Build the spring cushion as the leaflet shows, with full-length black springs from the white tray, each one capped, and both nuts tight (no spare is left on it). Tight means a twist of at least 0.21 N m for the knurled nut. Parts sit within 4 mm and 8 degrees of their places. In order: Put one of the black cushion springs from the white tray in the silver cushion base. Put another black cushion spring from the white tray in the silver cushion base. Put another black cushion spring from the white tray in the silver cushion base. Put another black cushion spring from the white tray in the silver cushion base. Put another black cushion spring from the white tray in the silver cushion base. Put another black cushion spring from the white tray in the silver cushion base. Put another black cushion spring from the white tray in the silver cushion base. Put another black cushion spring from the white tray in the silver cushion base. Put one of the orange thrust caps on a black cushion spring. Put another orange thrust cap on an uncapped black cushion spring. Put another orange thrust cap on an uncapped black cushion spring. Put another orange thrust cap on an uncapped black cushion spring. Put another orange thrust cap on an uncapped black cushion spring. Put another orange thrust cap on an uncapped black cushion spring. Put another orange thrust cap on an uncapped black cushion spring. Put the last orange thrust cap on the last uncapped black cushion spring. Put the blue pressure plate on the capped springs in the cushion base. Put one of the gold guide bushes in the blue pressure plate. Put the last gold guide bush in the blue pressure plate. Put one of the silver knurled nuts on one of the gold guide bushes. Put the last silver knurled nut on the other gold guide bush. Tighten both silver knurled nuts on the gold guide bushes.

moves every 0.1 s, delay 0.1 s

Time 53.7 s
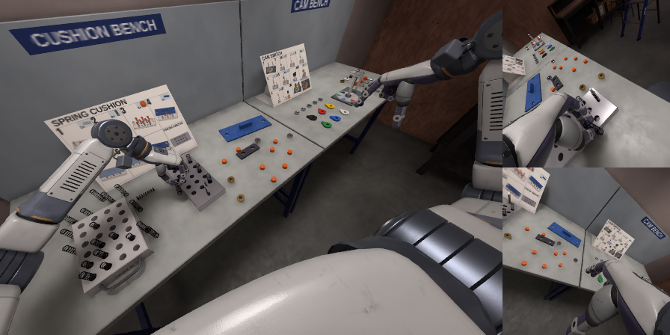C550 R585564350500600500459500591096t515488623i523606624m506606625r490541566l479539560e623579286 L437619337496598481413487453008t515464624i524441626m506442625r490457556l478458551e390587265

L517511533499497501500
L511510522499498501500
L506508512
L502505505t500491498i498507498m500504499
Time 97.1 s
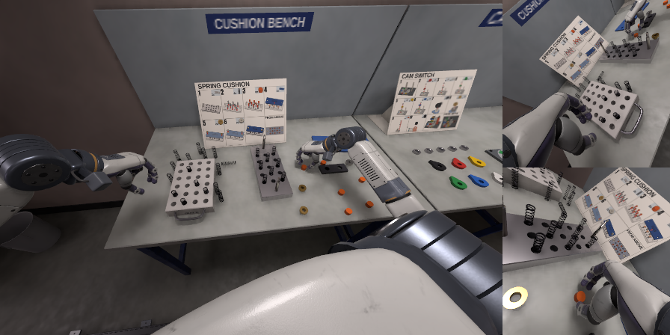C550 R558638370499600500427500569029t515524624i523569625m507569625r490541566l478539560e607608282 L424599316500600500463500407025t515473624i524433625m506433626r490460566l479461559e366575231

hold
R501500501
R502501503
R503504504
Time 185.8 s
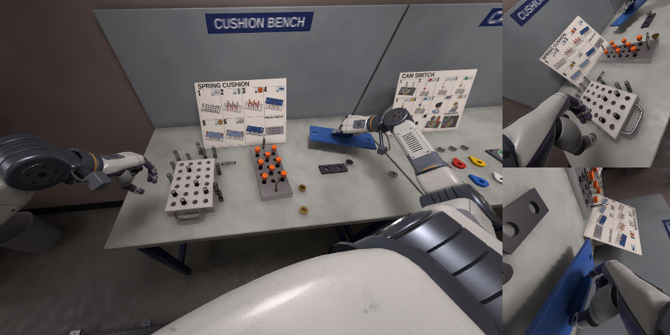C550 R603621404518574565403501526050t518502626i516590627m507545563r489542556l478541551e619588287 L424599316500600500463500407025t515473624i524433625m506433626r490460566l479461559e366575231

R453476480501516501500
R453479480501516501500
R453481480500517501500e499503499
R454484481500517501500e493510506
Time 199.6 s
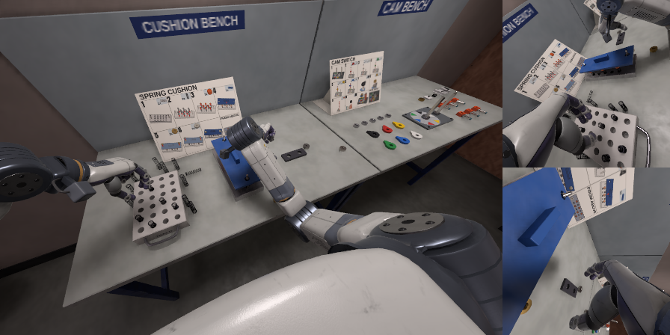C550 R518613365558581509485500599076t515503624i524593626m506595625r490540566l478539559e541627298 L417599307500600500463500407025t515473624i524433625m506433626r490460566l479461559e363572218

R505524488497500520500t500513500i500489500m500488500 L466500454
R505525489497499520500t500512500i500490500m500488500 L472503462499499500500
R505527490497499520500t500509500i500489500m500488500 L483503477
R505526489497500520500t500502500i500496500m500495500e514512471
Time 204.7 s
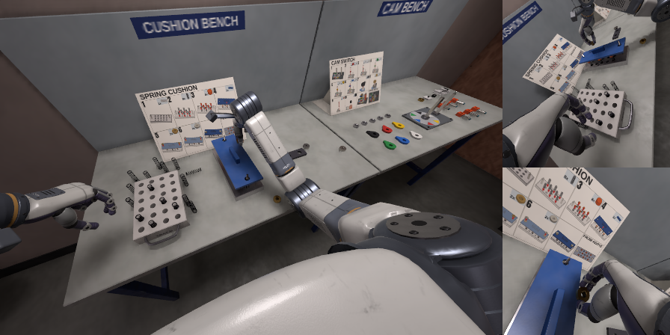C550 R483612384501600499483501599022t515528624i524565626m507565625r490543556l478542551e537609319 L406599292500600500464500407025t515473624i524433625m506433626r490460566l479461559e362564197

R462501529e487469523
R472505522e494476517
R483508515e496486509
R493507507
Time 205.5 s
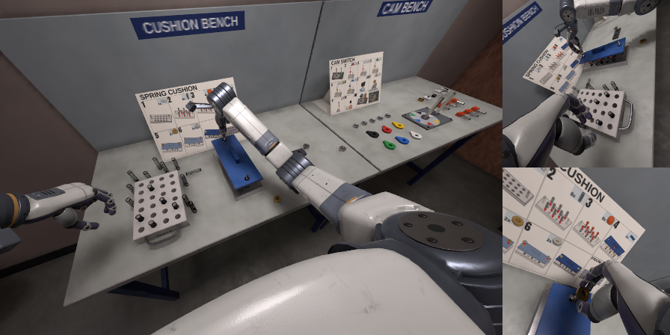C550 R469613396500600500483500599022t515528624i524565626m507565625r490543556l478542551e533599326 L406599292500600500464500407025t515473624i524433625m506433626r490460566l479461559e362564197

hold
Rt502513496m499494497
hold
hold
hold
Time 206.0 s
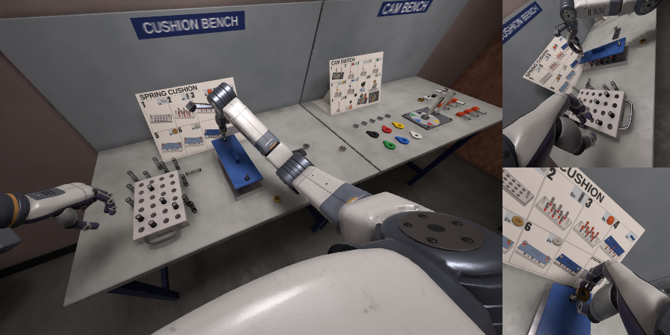C550 R469613396500600500483500599022t515528624i524565626m506565624r490543556l478542551e533599326 L406599292500600500464500407025t515473624i524433625m506433626r490460566l479461559e362564197

hold
R499500499
R499501499
R499503499
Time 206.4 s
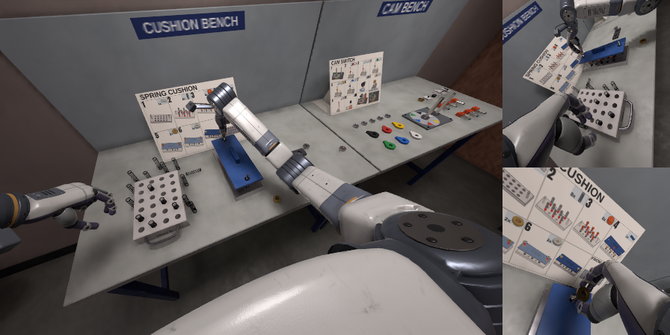C550 R469613396500600500483500599022t516528624i524565626m506565624r490543556l478542551e533600326 L406599292500600500464500407025t515473624i524433625m506433626r490460566l479461559e362564197

R500505500
R500506500
R500506500
R500506500
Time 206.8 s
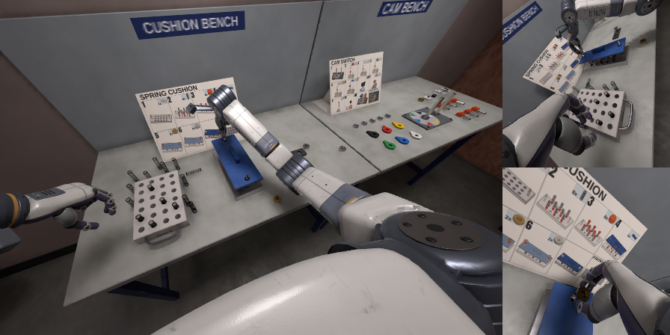C550 R468615396500600500483500599022t516528624i524565626m506565624r490543556l478542551e533600325 L406599292500600500464500407025t515473624i524433625m506433626r490460566l479461559e362564196

R500506500
R500506500
R500506500
R500506500
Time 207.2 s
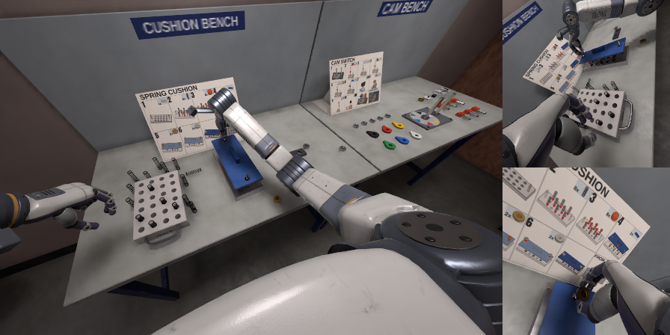C550 R469618396500600500483500599022t516528624i524565626m506565624r490543556l478542551e533601325 L406599292500600500464500407025t515473624i524433625m506433626r490460566l479461559e362564197

R500506500t501513497i498491497m500495499
R500506500
R500506500
R500506500
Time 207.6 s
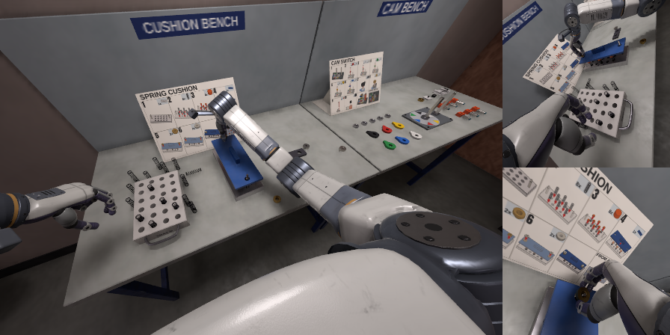C550 R468620396500600500483500599022t515527624i524564625m506564625r490543556l478542551e534602324 L406599292500600500464500407025t515473624i524433625m506433626r490460566l479461559e362564197

R500505500
R500506499
R500506499
hold
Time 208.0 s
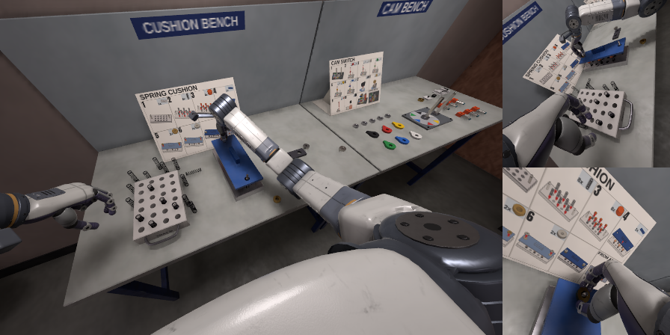C550 R469622396500600500483500599022t515527624i524564625m506564625r490543556l478542551e534603323 L406599292500600500464500407025t515473624i524433625m506433626r490460566l479461559e362564196

hold
R500501500
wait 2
R500500500t500507499i500496499m500498499
Rt500501500i500500501m500499500
Rt500498500i500502500m500502500
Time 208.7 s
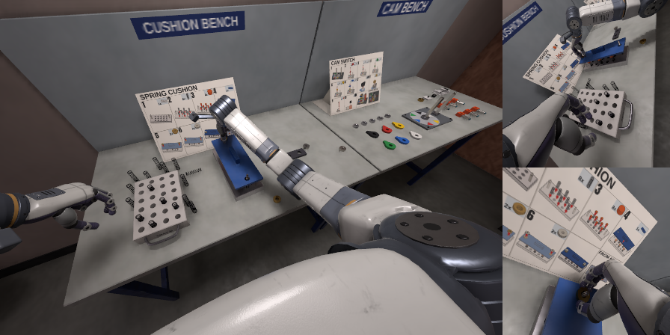C550 R469622396500600500483500599023t515527624i524565625m506565625r490543556l478542551e534603323 L406599292500600500464500407025t515473624i524433625m506433626r490460566l479461559e362564197

R500500500t500496500i500504500m500504500
R500500500t500495500i500507500m500507500r500499502l500499501
Rt500495500i500508500r500497503l501497503
Rt500498500r500498506l501498505
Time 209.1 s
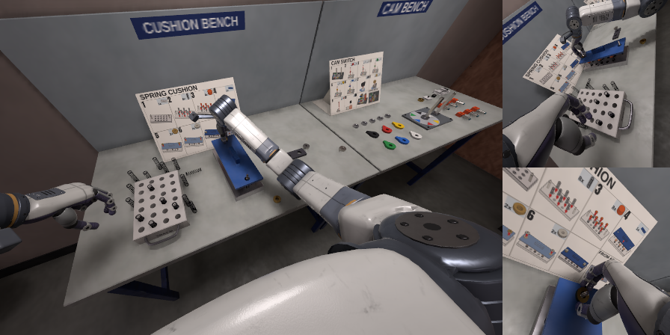C550 R469622396500600500483500599033t515522624i524570626m506570625r490542557l478541551e534603323 L406599292500600500464500407025t515473624i524433625m506433626r490460566l479461559e362564197

R501495499500499500500i500501500m501501500r500499504
R504480495500496500500i500499500r500500503l500500502
R509467489500491500500t500499500i500501500m500502500r500500502l500500503
R516465481500486500500i500501500m500502500r500500502
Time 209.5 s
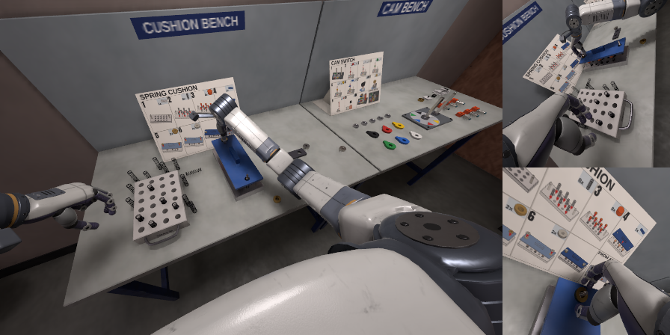C550 R469618395500600500480500598037t515521624i524573626m506572625r490540562l479539556e536602324 L406599292500600500464500407025t515473624i524433625m506433626r490460566l479461559e362564196

R521473476500481500500r500500502l500500503
R523482474500479500500t500499500r500500502
R523487474500479500500r500500502
R523491473499479500500
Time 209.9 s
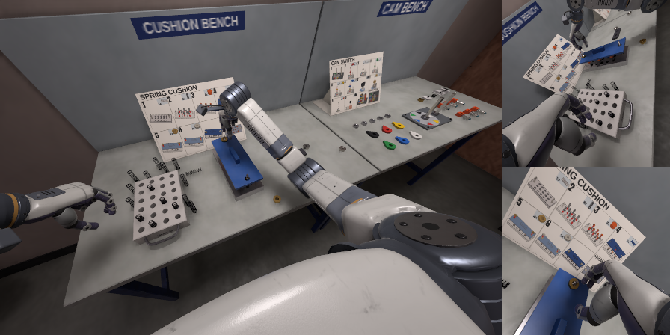C550 R477608386500600501458499591039t515520624i524574626m506574625r490540565l478539559e547604324 L406599292500600500464500407025t515473624i524433625m506433626r490460566l479461559e362564197

R522494473499478500500
R522496474499478500500
R523499474499478500500
R523500474499479500500
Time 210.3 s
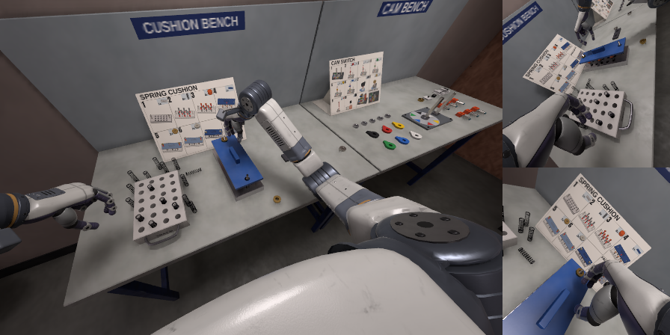C550 R485606376500600501434500575039t515520624i524574626m506574625r490540566l478539559e558607321 L406599292500600500464500407025t515473624i524433625m506433626r490460566l479461559e362564197

R523502473499479500500
R523503473499479500500
R523504474500479500500
R522505474500479500500
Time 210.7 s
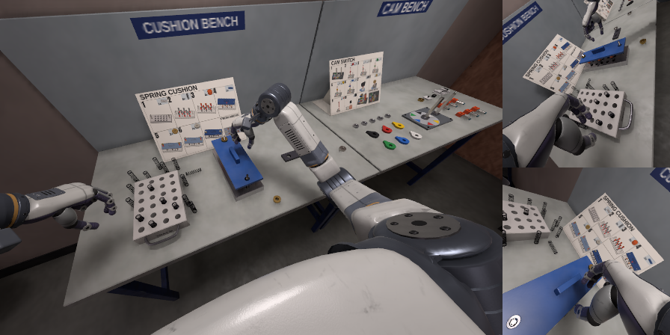C550 R494606366500600500416500554039t515520624i524574626m506574625r490540566l478539559e569608317 L406599292500600500464500407025t515473624i524433625m506433626r490460566l479461559e362564196

R522506474499479500500
R522507474499479500500
R523509474499478500500
R523511473500478500500
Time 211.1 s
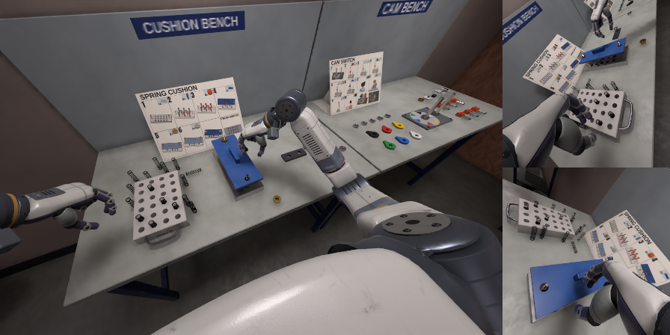C550 R502609356500600500404500529039t515520624i524574626m506574625r490540566l478539559e580609311 L406599292500600500464500407025t515473624i524433625m506433626r490460566l479461559e362564196

R522512474499479500500
R522514474499479500500
R523516474499479500500
R523519474500479500500
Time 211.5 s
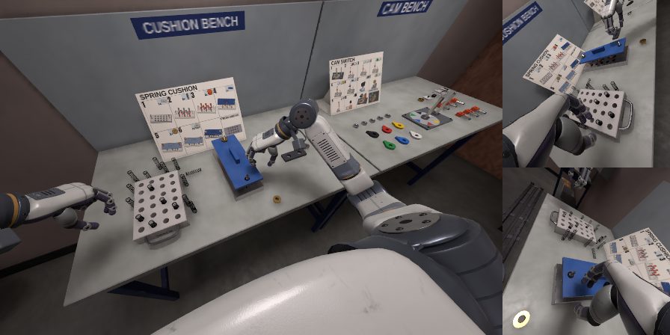C550 R511614346500600500400500501039t515520624i524574626m506574625r490540566l478539559e589609305 L406599292500600500464500407025t515473624i524433625m506433626r490460566l479461559e362564197

R522522474500479500500
R522528474499479499500
R521532475499480499500
R518538478499483499500
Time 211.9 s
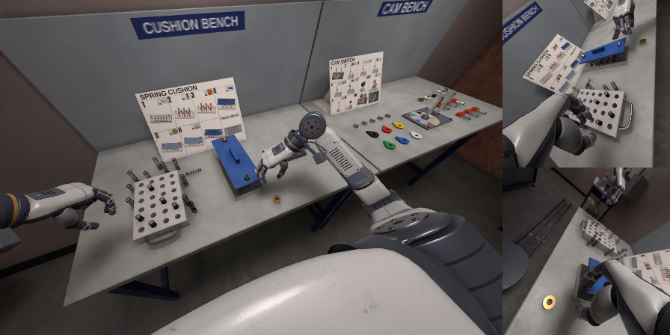C550 R519623336500600500403500474039t515520624i524574626m506574625r490540566l478539559e597610296 L406599292500600500464500407025t515473624i524433625m506433626r490460566l479461559e362564197

R514538484500487500500
R508533490500492500500
R504524496
R501513499
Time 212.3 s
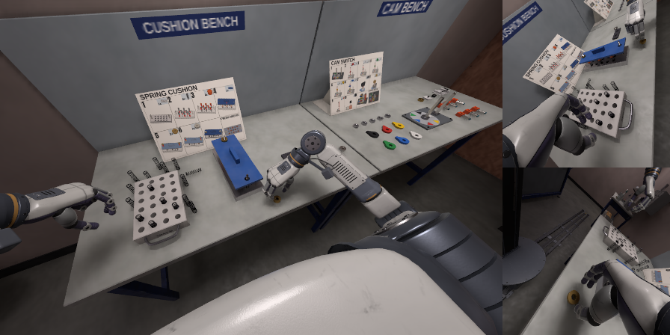C550 R524636330500600500409500459039t515520624i524574626m506574625r490540566l478539559e600611289 L406599292500600500464500407025t515473624i524433625m506433626r490460566l479461559e362564197

R500505500
hold
hold
hold
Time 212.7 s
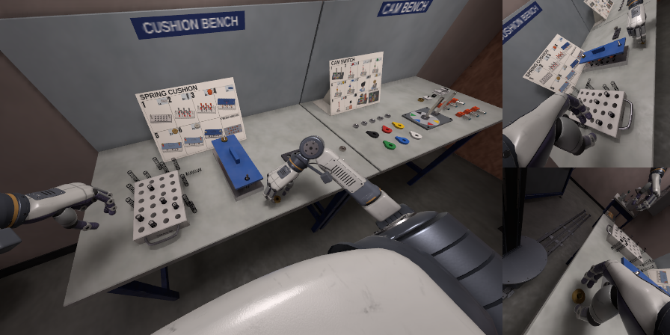C550 R524638330500600500409500459039t515520624i524574626m506574625r490540566l478539559e600611289 L406599292500600500464500407025t515473624i524433625m506433626r490460566l479461559e362564197

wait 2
R500504500e498504498
R500508500e497505496
R501510500
R501509500t500505500i500494500m500495500
R500507500
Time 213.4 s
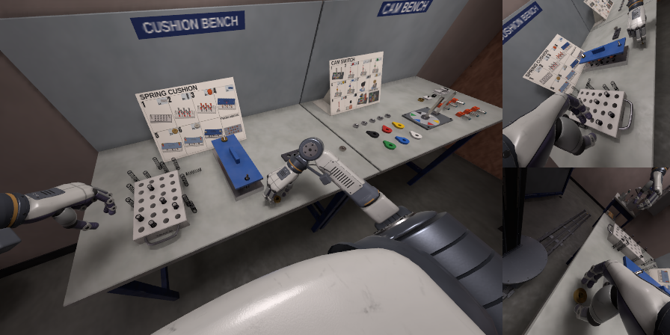C550 R524641330500600500409500459039t515520624i524574626m506574625r490540566l478539559e600613287 L406599292500600500464500407025t515473624i524433625m506433626r490460566l479461559e362564197

R500505500t500505500i500494500m500495500
R500503500t500504500i500494500m500495500
Rt500504500i500494500m500495500
Rt500504500i500494500m500495500
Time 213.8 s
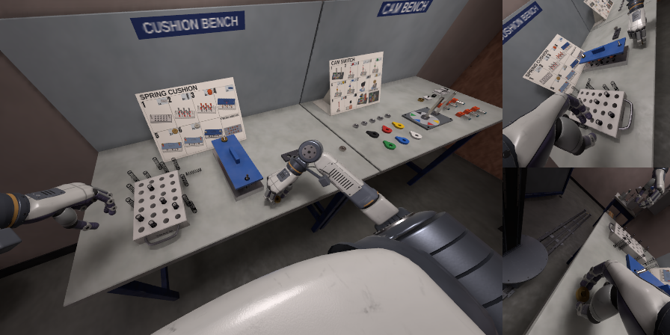C550 R524642330500600500409500459026t515526624i524566626m506567625r490540566l478539559e600613287 L406599292500600500464500407025t515473624i524433625m506433626r490460566l479461559e362564197

Rt500502499i500498499m500499499
Rt501508498i499496498m500497498r500500499l501500499
Rt502514497i499494498m500495498r500500497l501500497
Rt502515496i499493498m500494498
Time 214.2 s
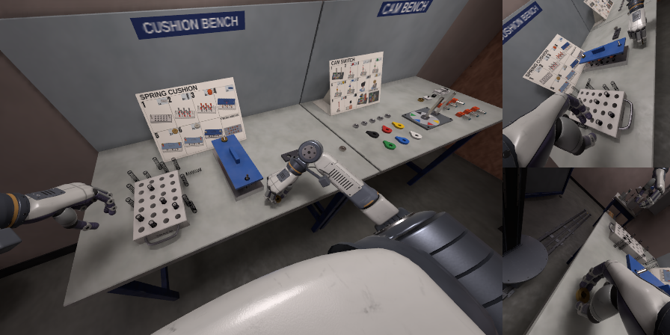C550 R524643330500600500409500459023t515526624i524564625m506565625r490540565l479539559e600613287 L406599292500600500464500407025t515473624i524433625m506433626r490460566l479461559e362564197

R498492501i499492498r500500497l501500497
R495478502t501514496m500493498r500500497l501500498
R489463505l500500498
R481455507r500500497l500500498
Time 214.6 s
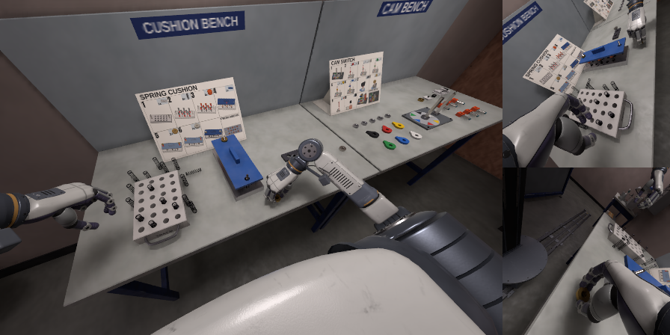C550 R523638330500600500409500459022t515528624i525564625m507565625r490540561l479539555e599612291 L406599292500600500464500407025t515473624i524433625m506433626r490460566l479461559e362564197

R473454510
R467457512r500501497l500501498
R464462514e470487542
R461466515e468485541
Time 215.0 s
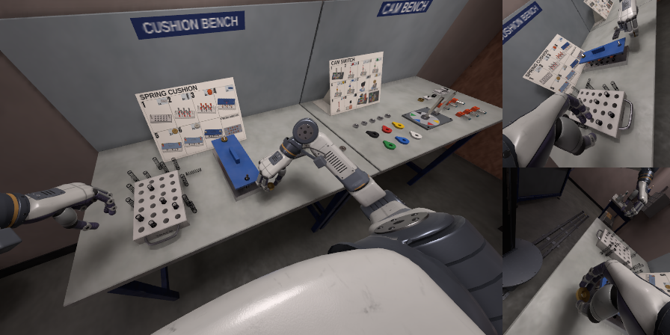C550 R513621334500600500409500459022t515528624i525564625m507565625r490540558l479540553e589609305 L406599292500600500464500407025t515473624i524433625m506433626r490460566l479461559e362564197

R461472515r500501499l500501499
R464481514
R471492511
R481502507t502514497r499501499l500501499
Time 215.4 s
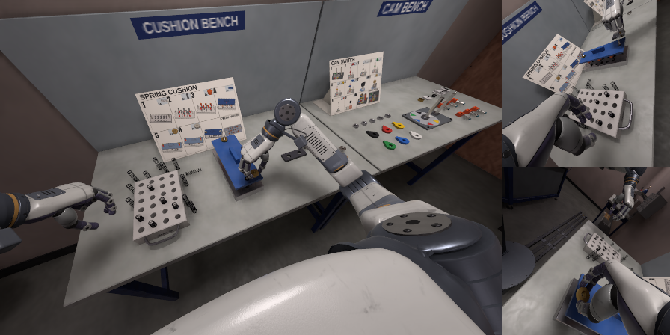C550 R499612340501600500409500459022t515528624i525564625m507565625r490541557l478541552e576605317 L406599292500600500464500407025t515473624i524433625m506433626r490460566l479461559e362564197

R491506503
R498505501
hold
hold
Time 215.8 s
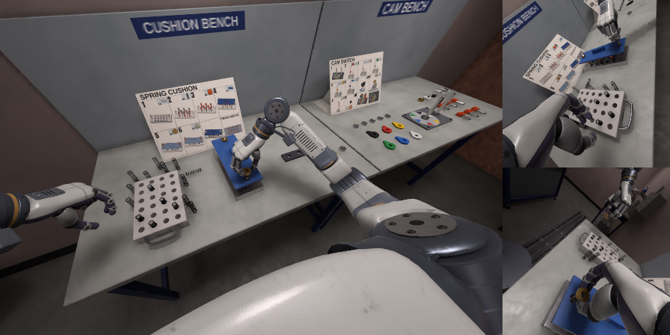C550 R495613341500600500409500459022t515527624i525564625m507565625r490542556l478542551e574606317 L406599292500600500464500407025t515473624i524433625m506433626r490460566l479461559e362564197

hold
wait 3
R499500501
R498500502
R498501502
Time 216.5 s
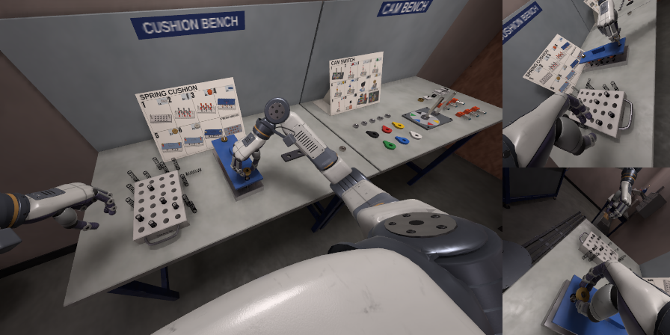C550 R495613341500600500409500459022t515527624i525564625m507565625r490542556l478542551e574606317 L406599292500600500464500407025t515473624i524433625m506433626r490460566l479461559e362564197

R499502501
R500503500
R500504500
R500505500
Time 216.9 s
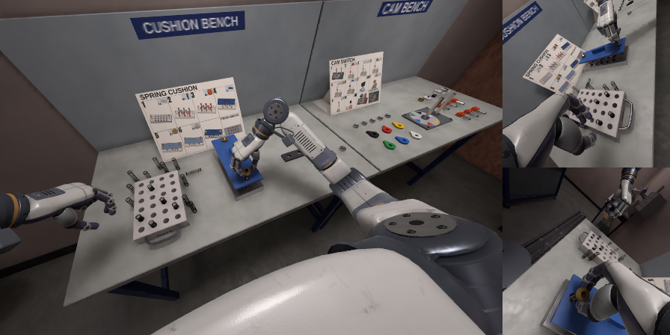C550 R495614342500600500409500459022t515527624i525564625m507565625r490542556l478542551e574606317 L406599292500600500464500407025t515473624i524433625m506433626r490460566l479461559e362564197

R500505500
R500505500
R500506500
R500506500
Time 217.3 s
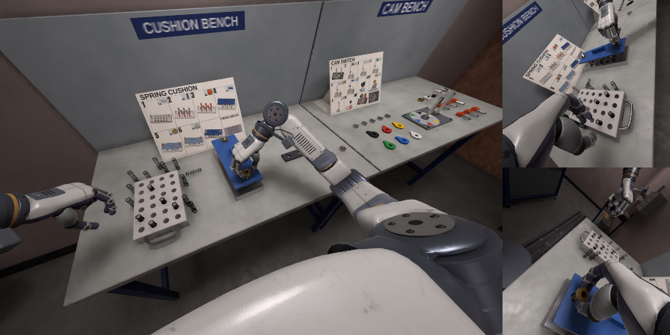C550 R495616342500600500409500459022t515527624i525564625m507565625r490542556l478542551e574607316 L406599292500600500464500407025t515473624i524433625m506433626r490460566l479461559e362564197

R500506501
R500505501
R500506501
R500506500
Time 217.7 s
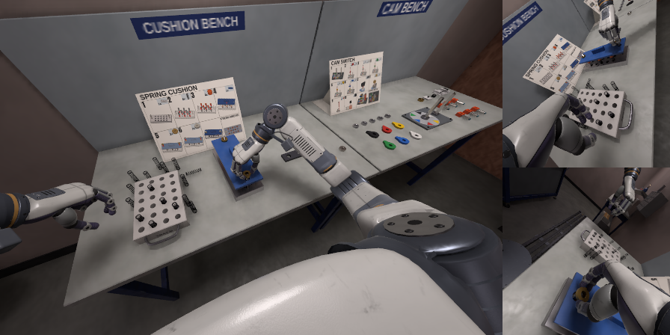C550 R495618342500600500409500459022t516527625i525564626m507565625r490542556l478542551e575608315 L406599292500600500464500407025t515473624i524433625m506433626r490460566l479461559e362564197

R500507501
R500506501
R499506501
R499506500
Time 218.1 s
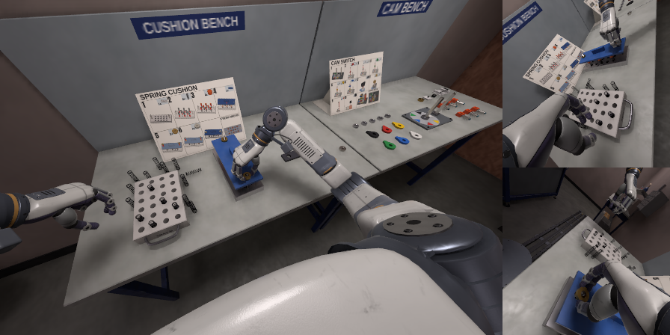C550 R495621342500600500409500459022t516527625i525564626m507565625r490542556l478542551e575608315 L406599292500600500464500407025t515473624i524433625m506433626r490460566l479461559e362564197

R499507500
R499505501
R500500500
hold
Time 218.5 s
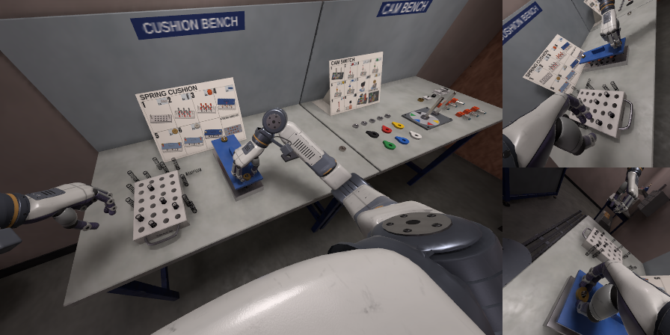C550 R495622342500600500409500459022t516527625i525564626m507565625r490542556l478542551e575609314 L406599292500600500464500407025t515473624i524433625m506433626r490460566l479461559e362564197

R499500501
R499500501
hold
hold
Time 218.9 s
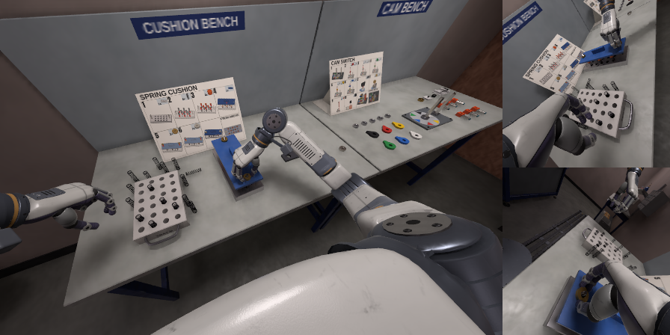C550 R495622342500600500409500459022t516527625i525564626m507564625r490542556l478542551e575609314 L406599292500600500464500407025t515473624i524433625m506433626r490460566l479461559e362564197

R499499501t499513496i498493498m499495498r500501500
Rt500505499i499497499m500498499
Rt500499500i500501500m500501500r500499500
R499499501t500497500i500503500m501503500r500499500
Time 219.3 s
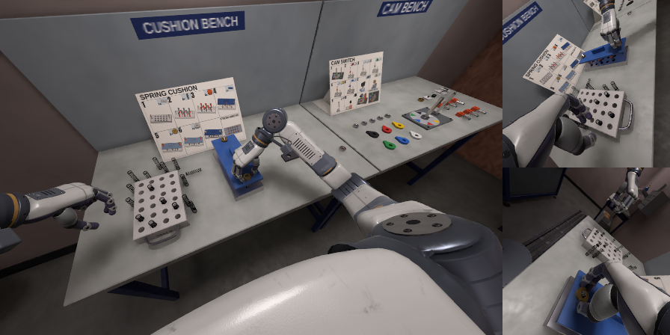C550 R495622342500600500409500459024t517526625i525565626m507565625r490542556l478542551e575609314 L406599292500600500464500407025t515473624i524433625m506433626r490460566l479461559e362564197

Rt500496500i500505500m500505500
Rt499494500i500508500m500507500r500500503l500499503
Rt499497500i500506500r500499503
Ri499503500r500499507l501498506
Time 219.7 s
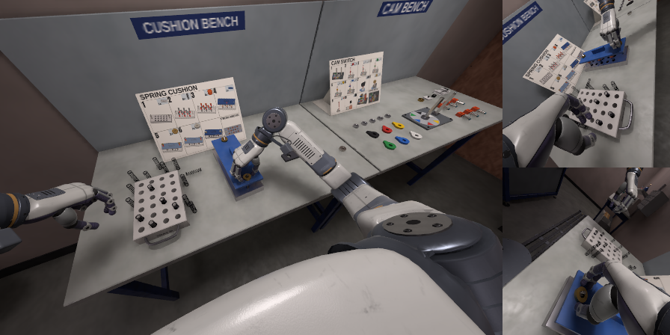C550 R495621342500600500409500459036t516521625i525573626m507572625r490541559l478541553e575609314 L406599292500600500464500407025t515473624i524433625m506433626r490460566l479461559e362564197

Ri499500500l500499503
Rl500500503
Rr500500502l500500502
Rr500500502
Rr500500502
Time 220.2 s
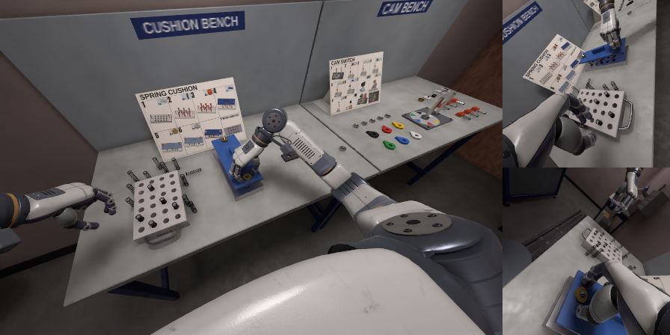C550 R495621342500600500409500459037t516521625i524573626m507573625r490540565l478540558e575609314 L406599292500600500464500407025t515473624i524433625m506433626r490460566l479461559e362564197

Rl501500501
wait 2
R500484500l500499501
R500471500
R500473500
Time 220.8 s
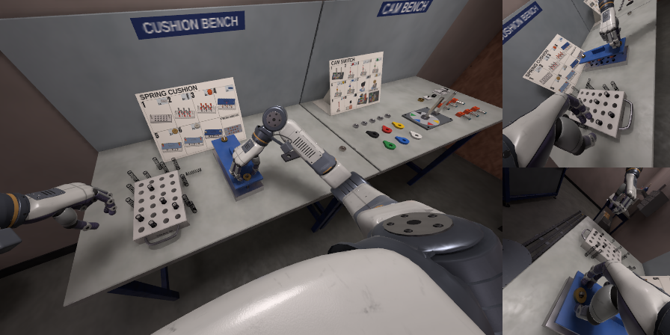C550 R495616342500600500409500459037t516521625i524573626m507573625r490540566l479539560e575607316 L406599292500600500464500407025t515473624i524433625m506433626r490460566l479461559e362564196

R500488500
hold
hold
hold
Ri500501500m500499500
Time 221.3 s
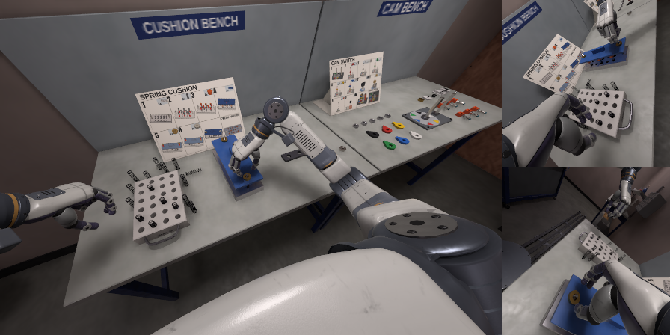C550 R495613342500600500409500459037t516521625i524573626m507573625r490540566l478539560e574606317 L406599292500600500464500407025t515473624i524433625m506433626r490460566l479461559e362564196

Rt499493501i498510502m499490494
Rt499481501i496522501m498478479
Rt499472499i495526499m499473461
Rt500475497i494522496m501483458
Ri495512497m501494473
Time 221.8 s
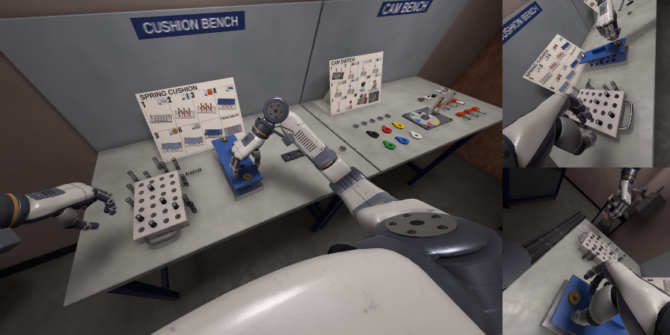C550 R495613342500600500409500459058t515498625i519598626m505546594r490540566l478539560e574606317 L406599292500600500464500407025t515473624i524433625m506433626r490460566l479461559e362564197

Rm501498491
Rm500500497
hold
R500499501500501500500t500502501i500499500
